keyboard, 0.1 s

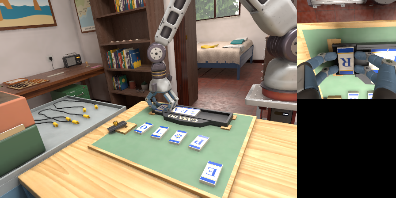R 20 350 760, 0 100 0, 81 0 -59, 38, tips 18 -29 130, 18 26 130, -18 26 130, -18 -28 130. Base. Camera 369, -4 36 93, 99 12 0

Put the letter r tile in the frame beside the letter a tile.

> r1 z4 index 0 1 0
